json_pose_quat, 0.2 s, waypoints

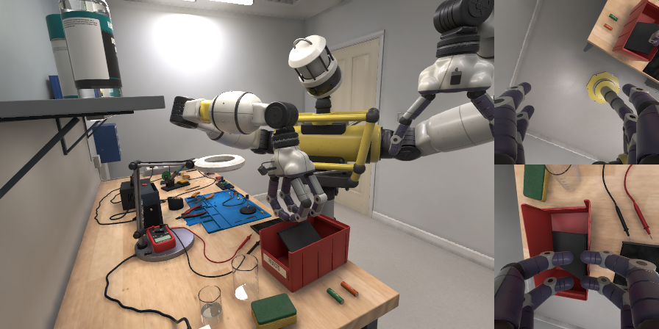R 602 22 130, 11 17 -98, -51 -84 -20, 15, tips 29 -20 210, 29 21 211, -29 21 211, -29 -20 211. L 480 400 351, 0 0 -100, -17 -99 0, 202, tips 29 117 235, 29 -117 235, -29 -117 235, -29 117 235. Camera 1323 229 498, -86 -45 -23, -45 89 -6
{"right": {"position": [0.602, 0.022, 0.130], "rotation": [0.099, -0.958, 0.268, -0.028], "gripper": 0.015, "thumb": [0.029, -0.020, 0.210], "index": [0.029, 0.021, 0.211], "middle": [-0.029, 0.021, 0.211], "ring": [-0.029, -0.020, 0.211]}, "left": {"position": [0.480, 0.400, 0.351], "rotation": [0.001, -0.996, 0.087, 0.001], "gripper": 0.202, "thumb": [0.029, 0.117, 0.235], "index": [0.029, -0.117, 0.235], "middle": [-0.029, -0.117, 0.235], "ring": [-0.029, 0.117, 0.235]}}

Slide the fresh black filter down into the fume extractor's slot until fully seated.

{"right": {"position": [0.601, 0.023, 0.141]}}
